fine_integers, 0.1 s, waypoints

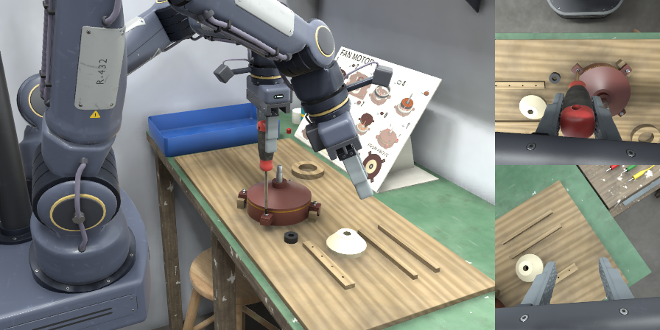R 465 -303 224, 38 -21 -90, -50 -87 -1, 52. L 430 -54 206, 1 0 -100, 11 99 0, 33. Base. Camera 9 -875 568, 38 83 -41, 91 -42 0
46537,-30293,22424,28597,-7598,6593,5196,42972,-5426,20568,1778,31305,-10,3264,0,0,0

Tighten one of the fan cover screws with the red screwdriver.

46596,-30306,22408,28589,-7592,6583,5196,42994,-5449,20794,1889,31336,-99,89,33,-44,10
